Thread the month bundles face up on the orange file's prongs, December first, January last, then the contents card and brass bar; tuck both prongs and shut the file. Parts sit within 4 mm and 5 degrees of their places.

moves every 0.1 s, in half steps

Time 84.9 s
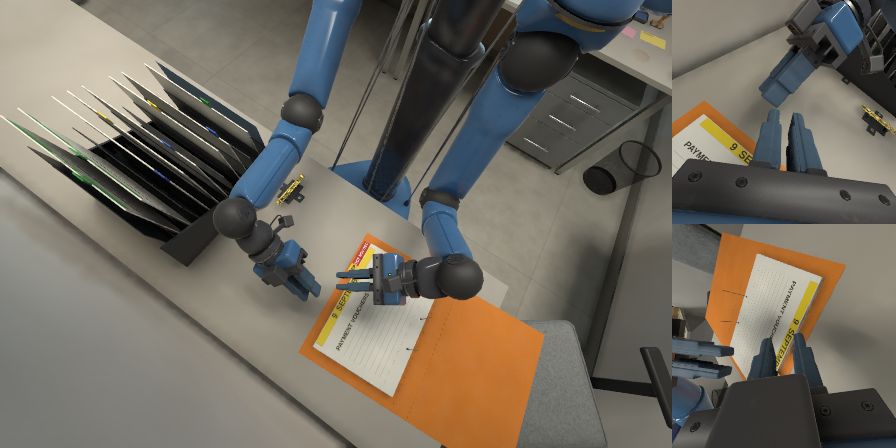C567 R504664274563563455423561478022e495644376 L516655282417555508502488599013e587669338

R465442473495470524500 L406468548510522524500
R454436478493472522500 L408468548510522524500
R445432484493472522500 L408466548509522522500
R434428490491470523500 L410466547509520522500
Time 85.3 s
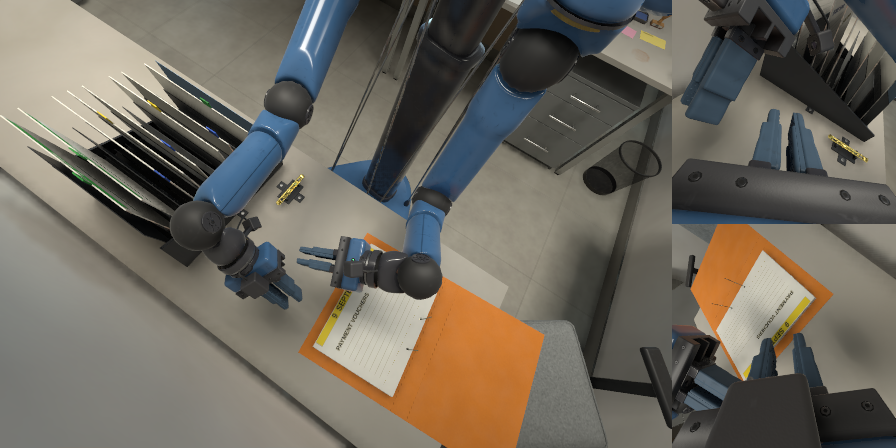C567 R493650270560572465422545458022e488624364 L495648293412539527522483596013e581668336

R430426498491470523500 L412468545510520524500
R425426505489472523500 L414468544509520522500
R425426511487474524500 L416470544509520522500
R425428515487474524500 L420472543507518521500
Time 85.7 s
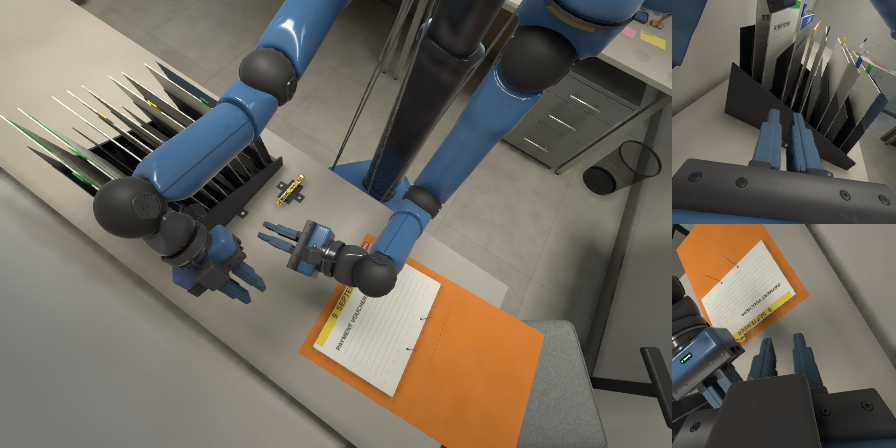C567 R477634271554579471426527438022e480603360 L477641303412522543539481590013e573666334

R428430518486474522500 L423474542506518519500
R433434521485476522500 L427476539506516519500
R437440523484478520500 L430478536506514517500
R446446523488480517500 L436484535505510513500
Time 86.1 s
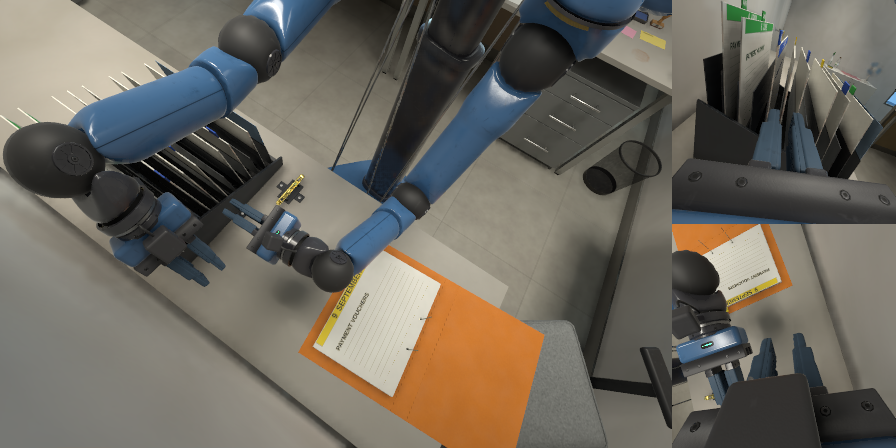C567 R462620276546584471436509424022e474591361 L461636312416508554552482584013e564662333

R452450521489482517500 L442488534504508509500
R463460517491484514500 L452494532
R473470515492488510500 L461498527
R486484509 L479500515
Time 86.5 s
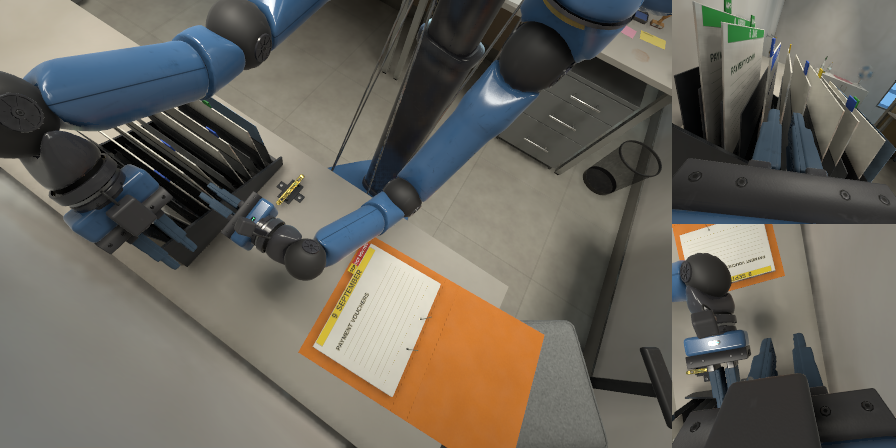C567 R455612280541586470444498417022e471585362 L451635319418505556555483582013e558659333

hold
L500500500
R502500498
hold
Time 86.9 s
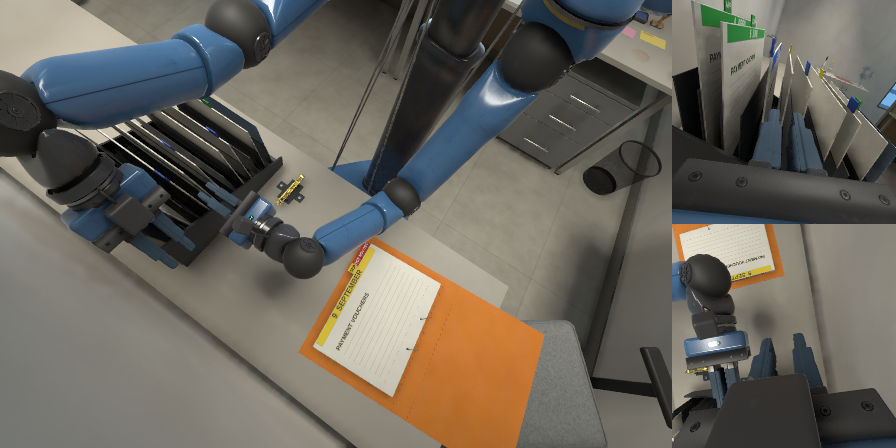C567 R455612280541586470444498417022e471585363 L451635319417505556554483582013e558659334

hold
L482502512
L465502525
L449502536
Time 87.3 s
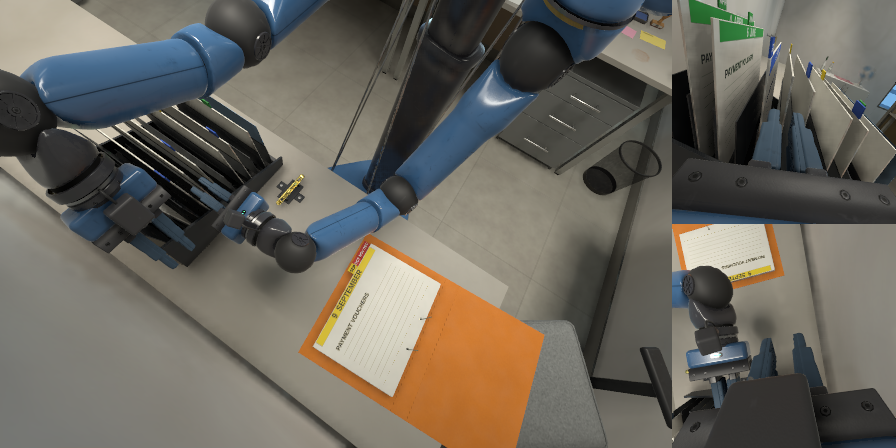C567 R455612280541586470444498417022e471585363 L446636322417505556555483582013e556659334

L441502540
L448502534
L461502525
L478500513
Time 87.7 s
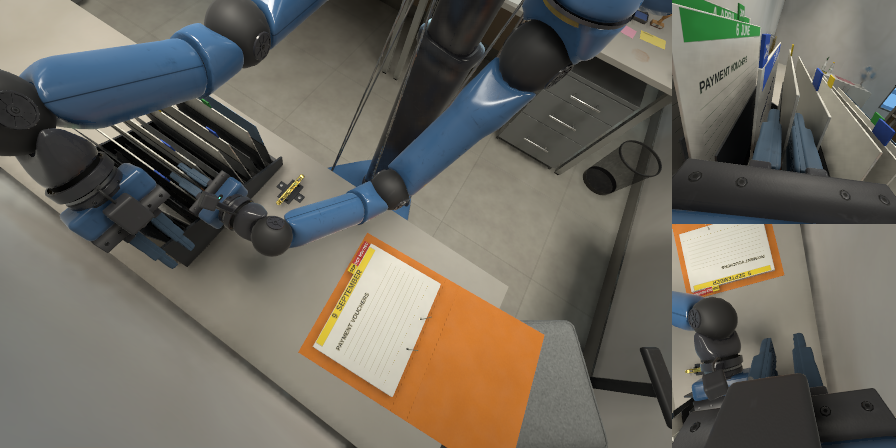C567 R454612280541586470444498417022e471585363 L435636329417505556555483582013e550656336

hold
hold
L502500500500500500487
hold
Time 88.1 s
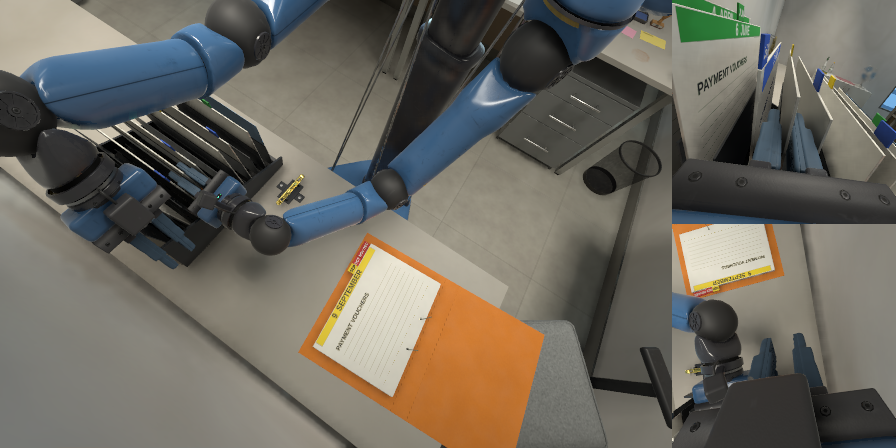C567 R455612280541586470444498417022e471585363 L435636329417505556555483582013e549656337

hold
hold
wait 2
L500496500
L500480498
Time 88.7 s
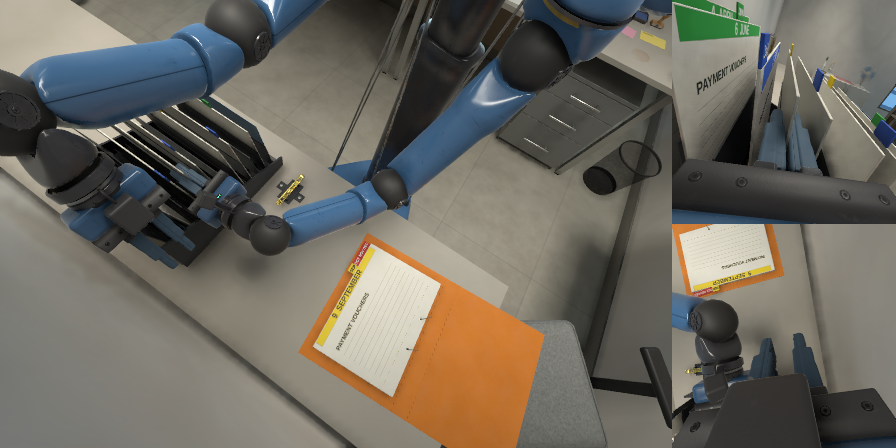C567 R454612280541586470444498417022e471585363 L435636330418505557555482582006e549656336

L499460496
L497440495
L497430495
L499444496
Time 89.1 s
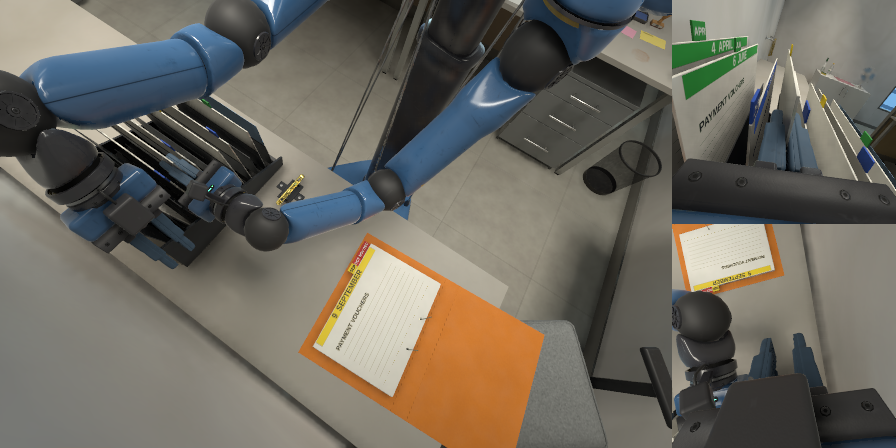C567 R454612280541586470444498417022e471585363 L435625328417506556555483582006e546652334

L500466500
L500482500
hold
L500498502500500502500
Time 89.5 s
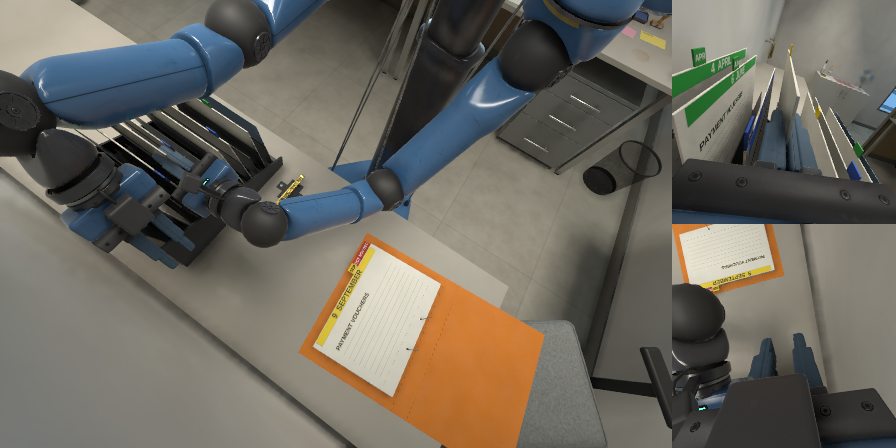C567 R454612280541586470444498417022e471585363 L435620328417506556555483582006e544651333

hold
L506500499
L525498484
L550498468
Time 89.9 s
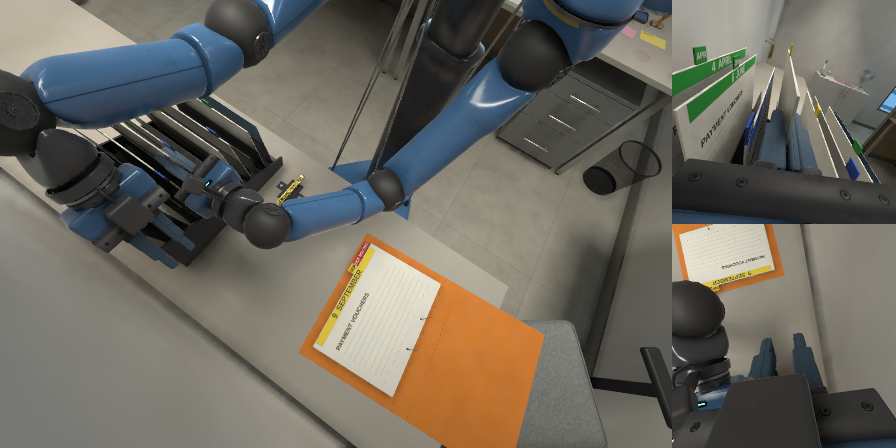C567 R454612280541586470444498417022e471585363 L437620327417506556555483582006e546652333

L572498455
L586500445
L591498442
L591498442
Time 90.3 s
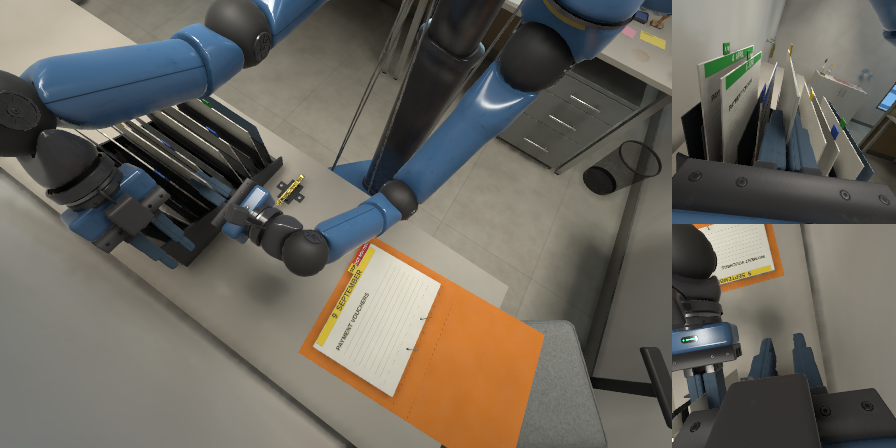C567 R455612280541586470444498417022e471585363 L454621315417505556554483582006e555656329

L591498442
L591500442
L591500442
L593500442
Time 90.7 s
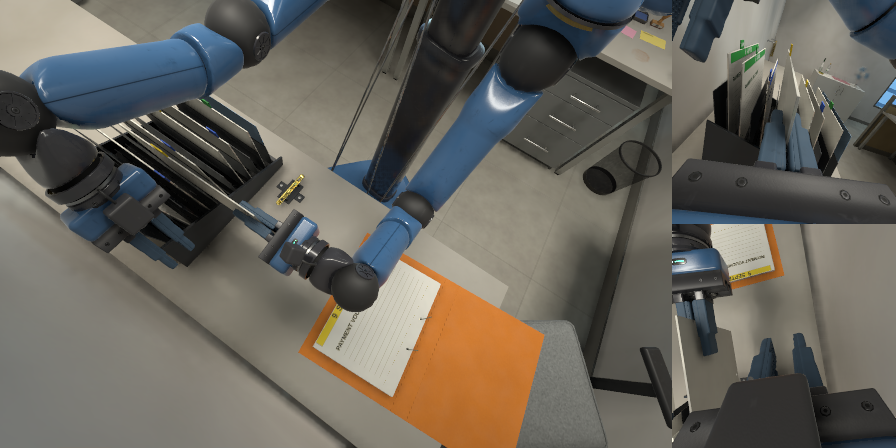C567 R454612280541586470444498417022e471585363 L474621302417505556554483582006e564658324

L593498442
L591498442
L591498442
L585502442
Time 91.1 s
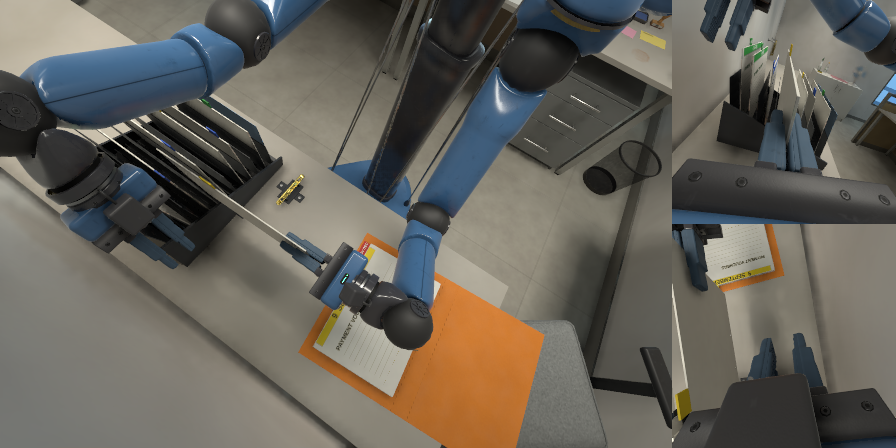C567 R454612280541586470444498417022e471585363 L494621289417505556555483582006e573657318

L558516438496500501500
R502500502 L526530433491500498500
R512506499502498500500 L495542433487498495500
R524512499 L475546436485498495500
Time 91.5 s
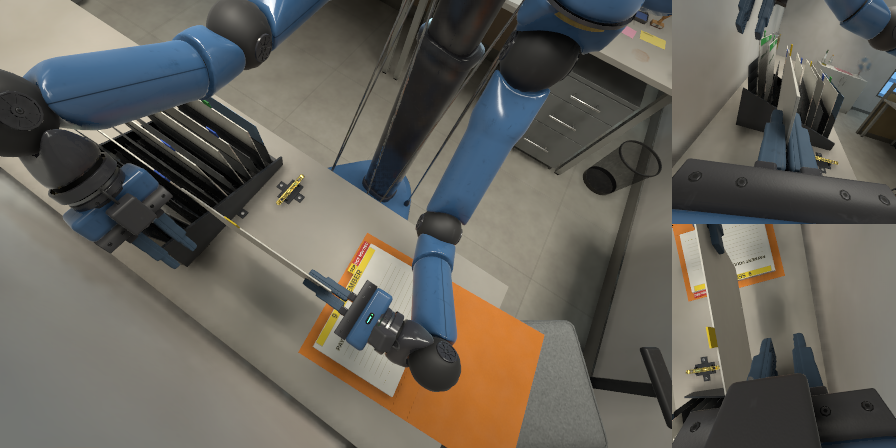C567 R456613280541586471444499417022e471586362 L501627274417511555554487583006e575653310

R534518496504498499500 L462544443485498497500
R537524493506496499500 L458538450485498497500
R537528490 L459524462488498501500
R528530489502498500500 L466508477490500502500
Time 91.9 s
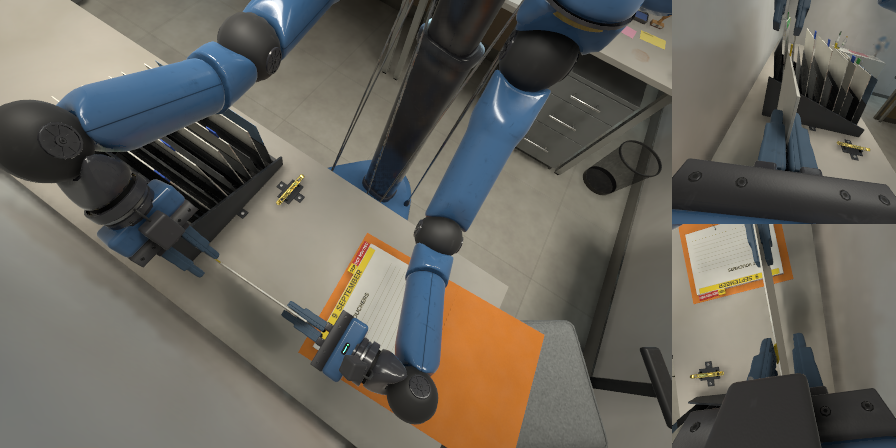C567 R463618278543587474446501416022e475590360 L492635263417517553553495584006e570645303

R515522494 L479500490
hold
hold
hold
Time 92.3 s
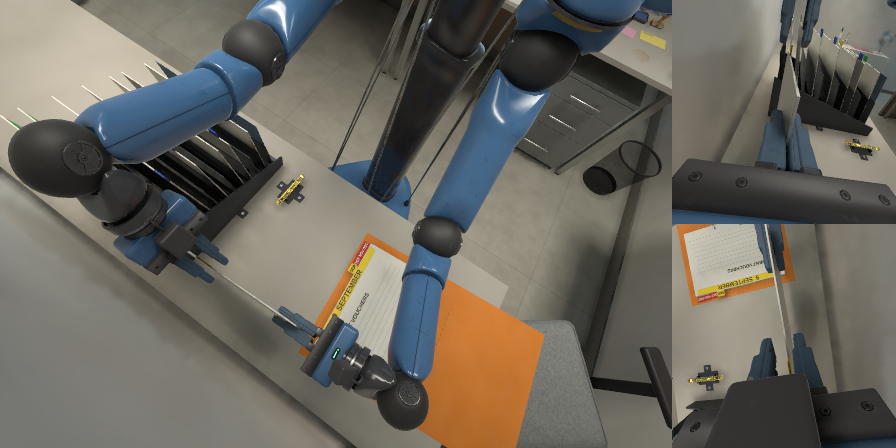C567 R465621277543587475446502416022e476592360 L490635262417519553554498584006e569643302

R507512496502500502500 L502498500500500502500
R517530492503500503500
R524546488503500503500
R527554485
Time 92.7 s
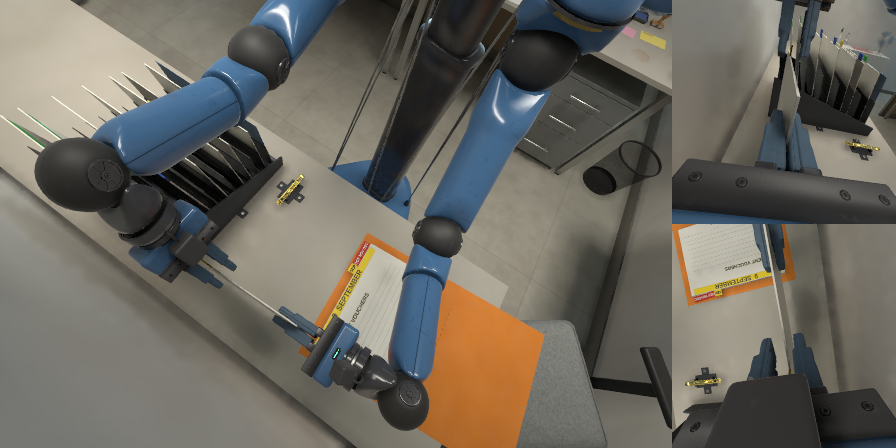C567 R468627275541588477446503416022e478594359 L490635262417518553554498584006e569643302

R524546486 L500498502
R515532493
R508514498
hold
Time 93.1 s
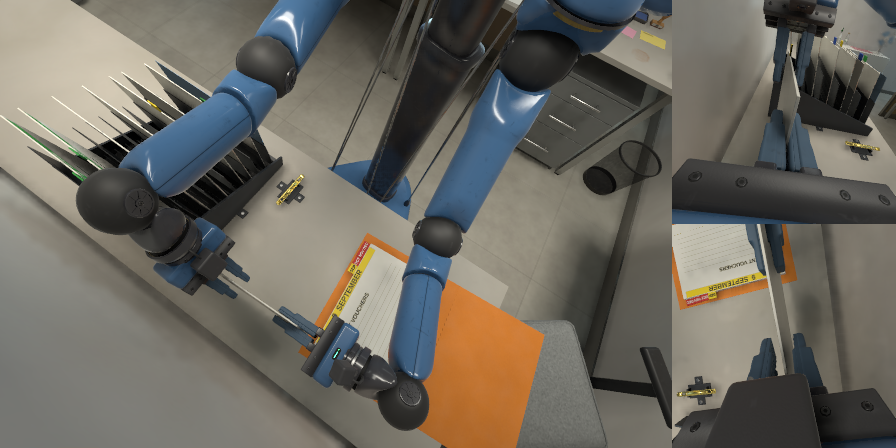C567 R472634273541588477446503416022e481597358 L490635262417518553554498584006e569643302

R500500500
R500500500500500500478
hold
hold
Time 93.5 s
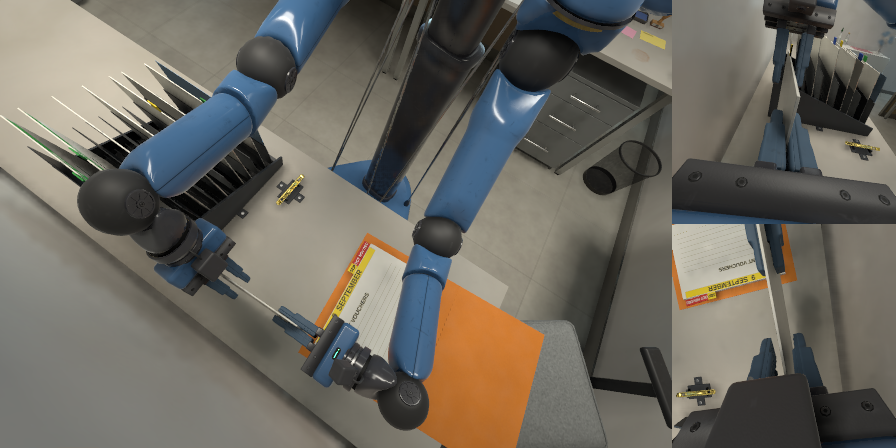C567 R472635273541588477446503416022e481597358 L490635262417518553554498584006e569643302

hold
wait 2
L500500500500500500514
hold
hold
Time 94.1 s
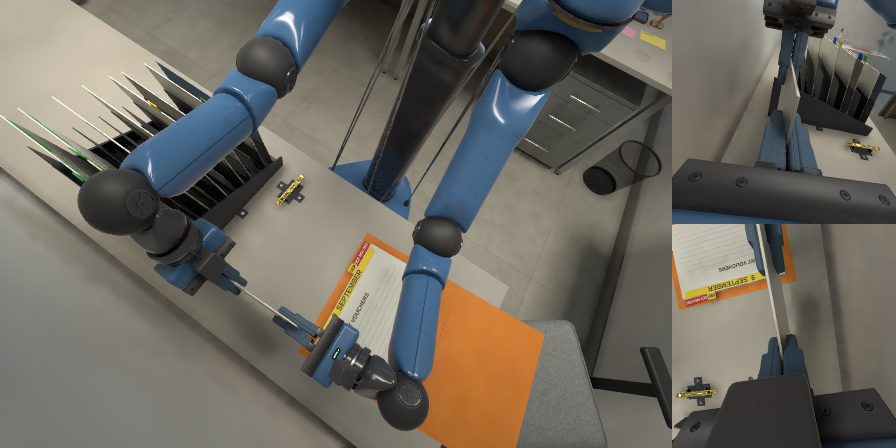C567 R472635273541588477446503416006e481597358 L490636262417518553554498584006e569643302

L500498502
hold
hold
L504498499
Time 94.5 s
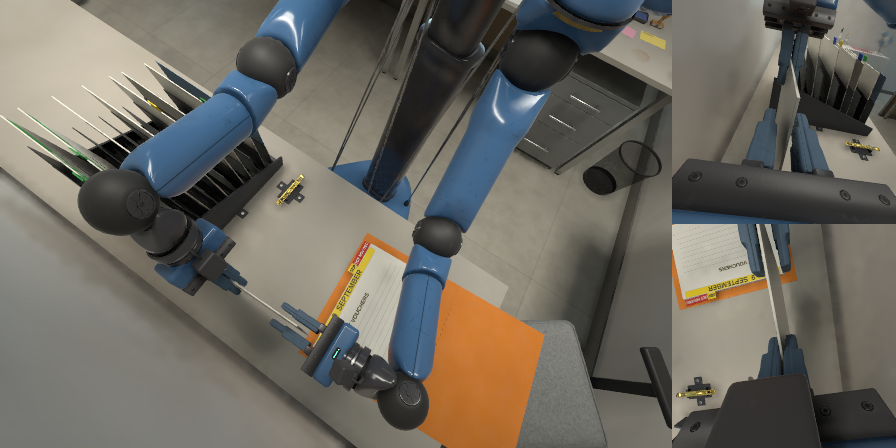C567 R472635273541588477446503416006e481597358 L490635262417518553554498584020e569643302

R500496502 L518496490
R500492502 L536492477
R498486500 L558486466
R500480502500502500500 L571486459
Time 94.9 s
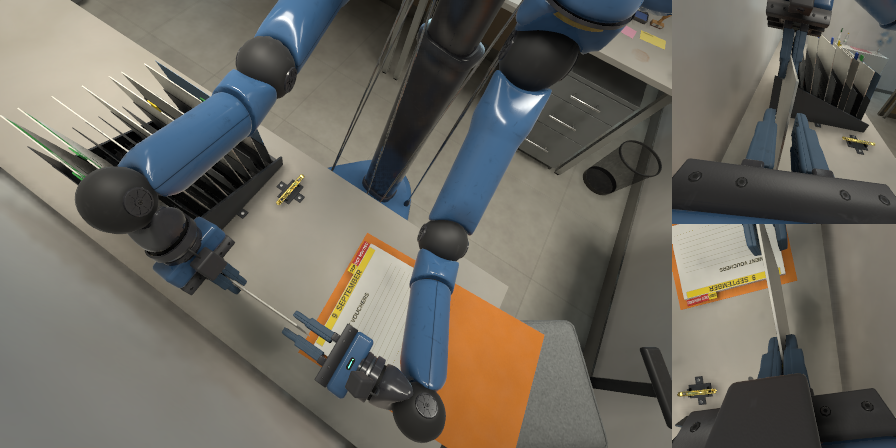C567 R471633273541588477446503416006e480596358 L497634257417518553554498584020e572641299

R509484504503508495500 L570490464499496496500
R522492507506514488500 L562500474499492494500
R531500509507520484500 L555508481496490491500
R538504512510524479500 L551514488495488489497
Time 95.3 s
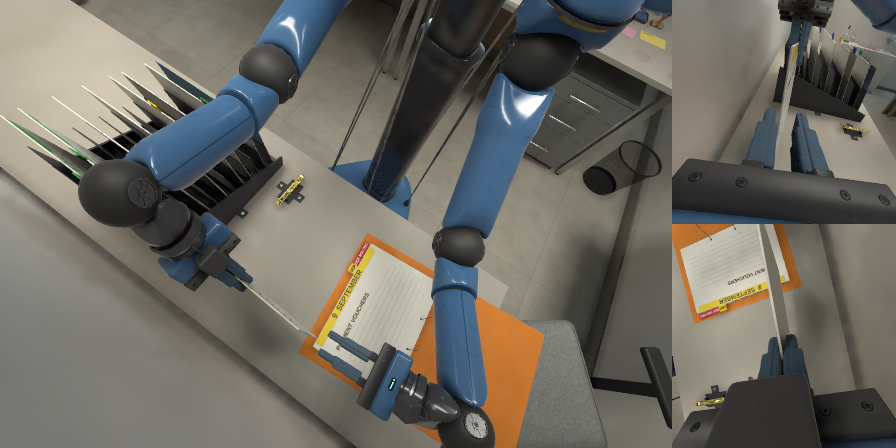C567 R476631274545586475438510422006e481602359 L511634250415523548549497587020e579641297

R546510512511526477500 L548518493497484486500
R550514513511528477500 L545522498496482484500
R554516512511528477500 L543526500496482484500
R554518512511526477500 L542528503494480485495
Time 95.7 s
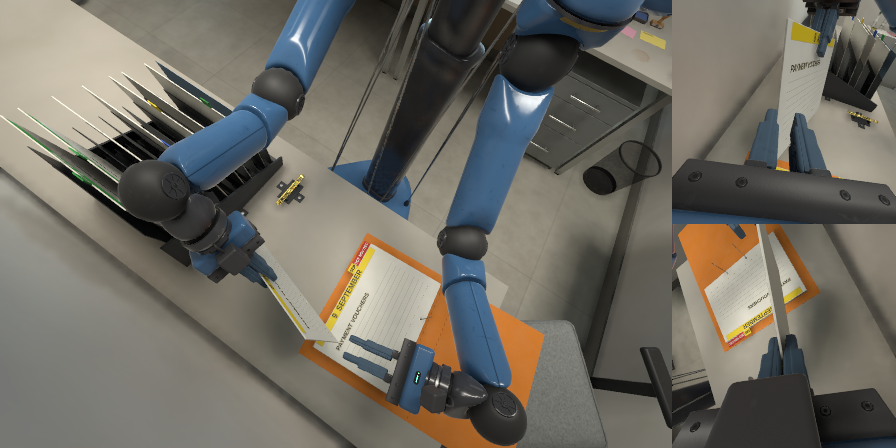C567 R486635277554579471427527438006e485616362 L521639249413533536537495593017e585647301

R554520510511526475500 L542530505494480483500
R554520510511526475500 L541532507496480482500
R552520511511526475500 L540532505496480482500
R549522509510526473500 L543532507494478483500
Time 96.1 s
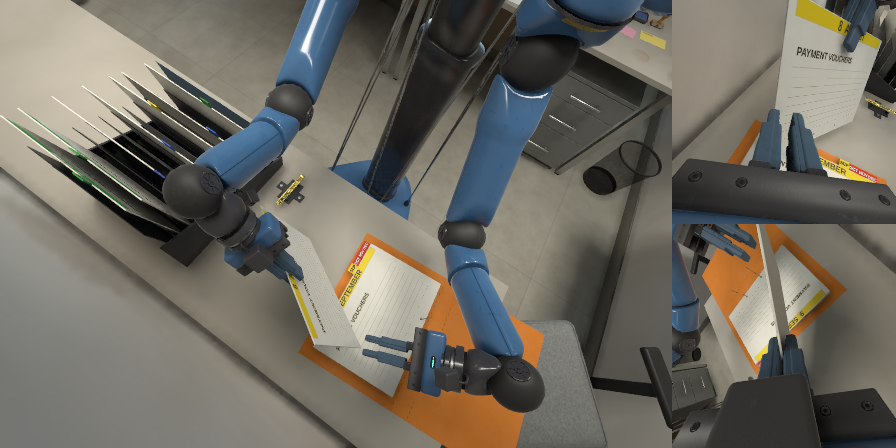C567 R498639278561571465423546456006e489629367 L530646250414546521521495598013e589654309

R543522509510524471500 L545532506494478483500
R539522509508524472500 L545534506494480483500
R537522510506524472500 L545534506494480483500
R535522508506524472500 L546534506494478483500
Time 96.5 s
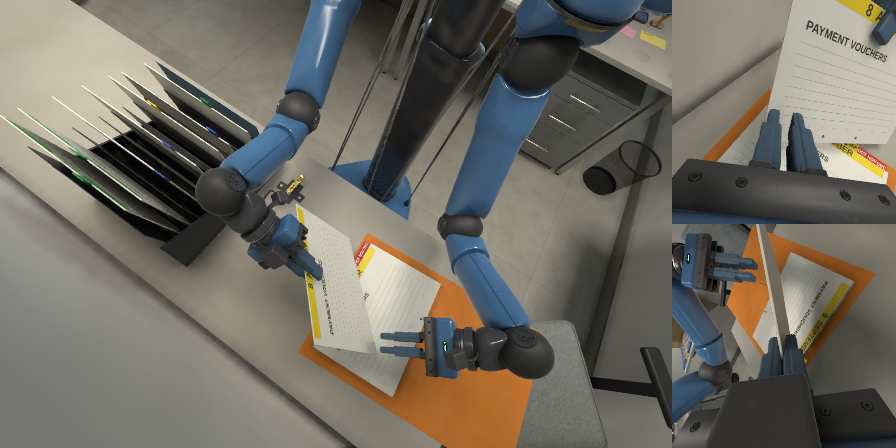C567 R507645280568559456428564474006e493641375 L540653251418557504504498600013e593660317

R532522505506524472500 L546532504494478483500
R530524505506524472500 L550530503496478482500
R528524504505524470500 L550530505496480482500
R525522500503524470500 L552530502496480481500
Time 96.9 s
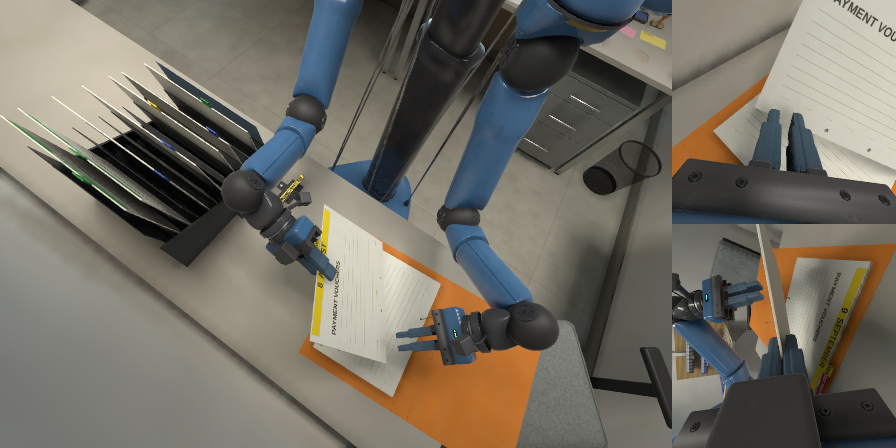C567 R514650281570546446440579489006e498651383 L551660251427567488487503599013e595665325

R524522497504524472500 L551528501496480481500
R524522497504524472500 L551526501496480482500
R523522495503522470500 L551524501496480482500
R521522493503522470500 L551524499496480482500
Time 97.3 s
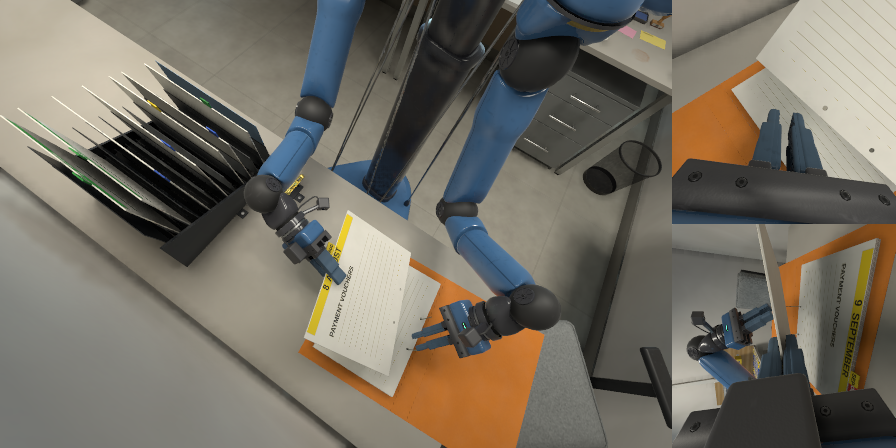C567 R519655280568532434458591501006e503659392 L563666251440576475473509596013e597667331

R518522490503522470500 L549524497496482482500
R518522490504522472500 L545520498496484482500
R520522487502518475500 L542518496496484484500
R520522487501514477500 L538516495497486486500
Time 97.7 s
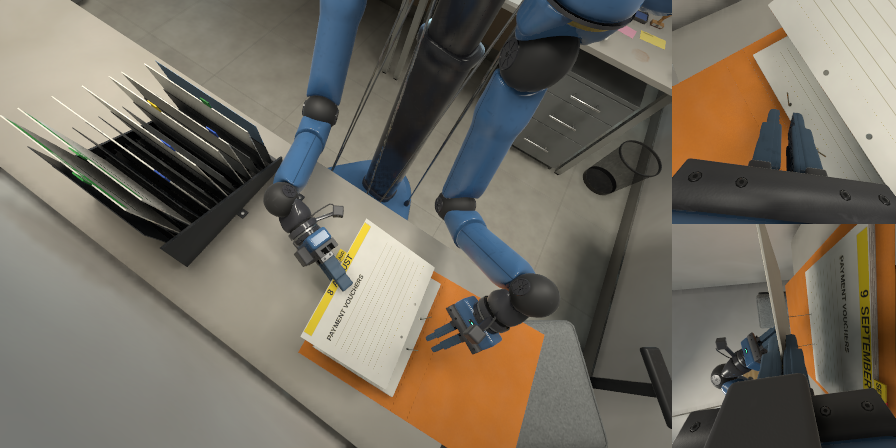C567 R523660277562520424479597508006e507663398 L573671250454582466462516591013e597669336

R522524487498508484500 L530512495499488488500
R522522489496502491500 L522508497500490492500
R513514493497500495500 L512504499499496496500
hold
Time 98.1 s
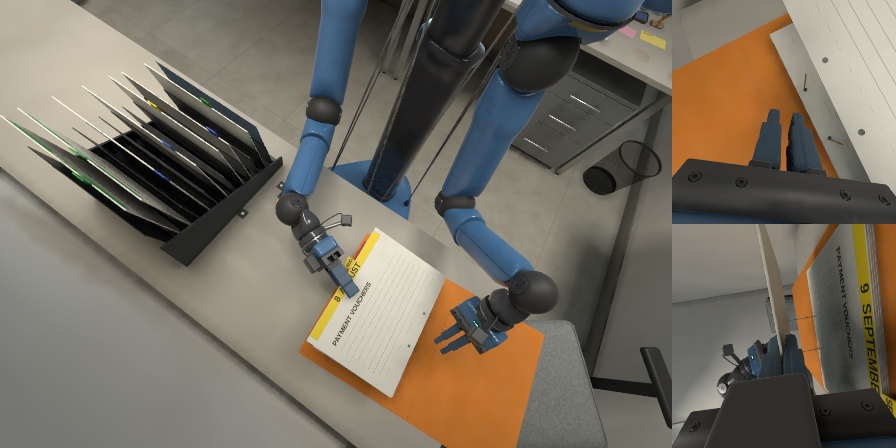C567 R527665274560513421488599507006e509664399 L578673249461584462457520588013e597670337

R500498502
hold
hold
hold
R513498493500496498500 L500500500
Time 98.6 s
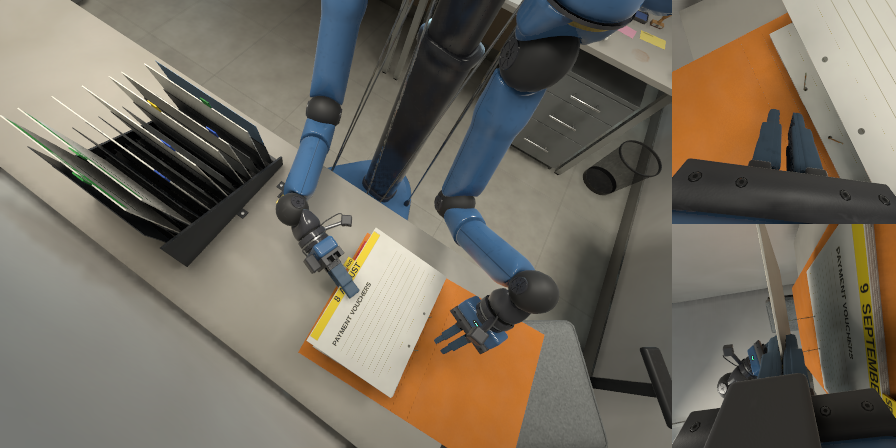C567 R528665274561513422488599507006e509664399 L578673249461584462457520588013e597670337

R524498486499494496500
R524500488
R517504492
R507508496
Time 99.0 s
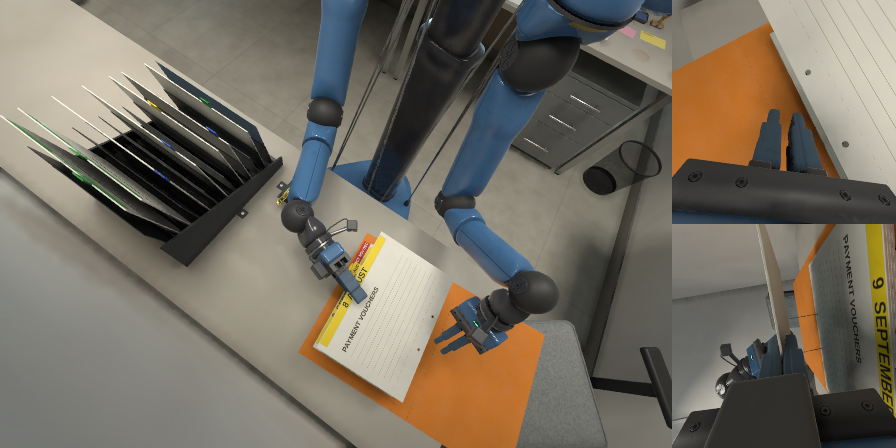C567 R532665272563512423489599507006e510662396 L578673249461584462457520588013e597670337

R502512500
R500522502
R500532502
R500542500500500502500
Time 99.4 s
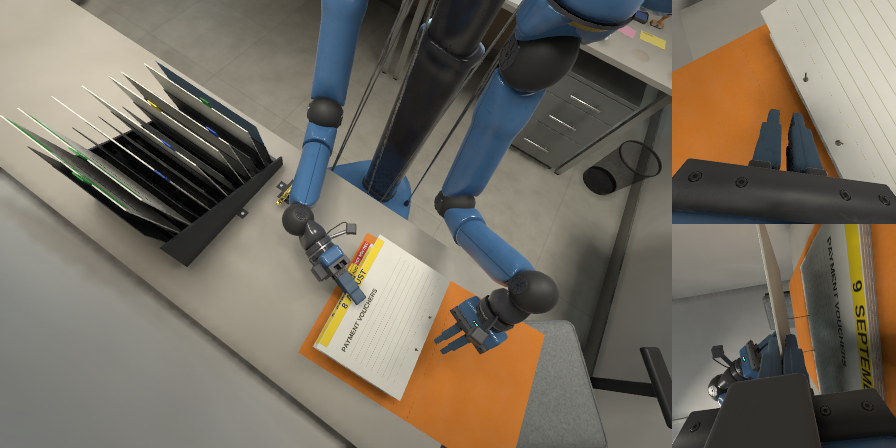C567 R532671272563512423489599506006e510662396 L578673249461584462457520588013e597670337

R500548500
R500544500502500502500
R500532500
R500514500
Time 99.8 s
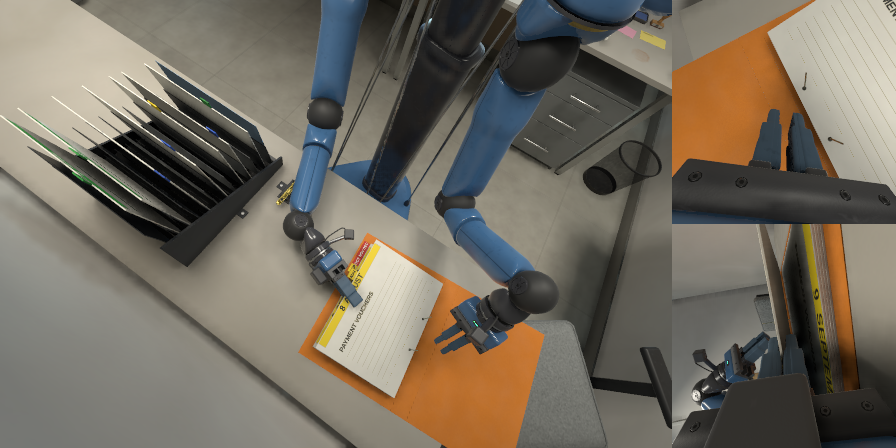C567 R532680272563514423487599508006e510662395 L578673249461584462457520588013e597670337

R500504502
hold
hold
R500498500500500500516
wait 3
